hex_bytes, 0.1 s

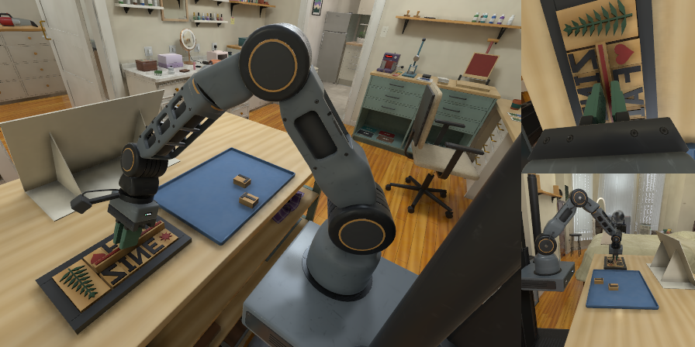R -267 453 383, -24 91 -35, -82 0 57, 13. Base. Camera 1351, 4 55 83, 100 -8 0

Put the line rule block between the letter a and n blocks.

7F4800819800800800FFF800800800
